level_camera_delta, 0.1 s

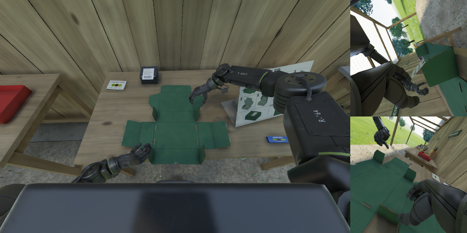R 125 542 425, -8 97 -24, -100 -7 4, 40, tips 13 13 104, 18 66 105, 3 66 105, -10 66 102, -23 68 92. L -134 532 175, 40 25 88, -91 25 34, 40, tips 13 -14 104, 18 -66 105, 3 -66 105, -10 -67 102, -23 -68 92. Base. Head 0 58. Camera 1472, 0 85 53, 100 0 0

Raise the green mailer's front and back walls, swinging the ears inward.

R501500499500500500499t500500500i500500500m500500500r500500500l500501500 L512510477523508510501t500500500i500500500m500500500r500499500l500499500 B500500500 E499500
